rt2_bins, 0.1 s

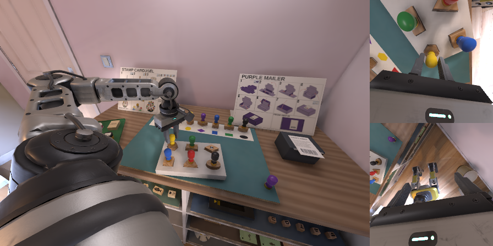R 301 -160 394, 0 0 -100, 0 -100 0, 110. L 304 398 94, 0 0 -100, -100 -5 0, 34. Base. Head 50 35. Camera 97 67 440, 53 63 -57, 76 -64 0

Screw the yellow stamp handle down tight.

0 128 128 128 128 128 128 0 128 128 128 128 128 173 176 128 128 128 128 128
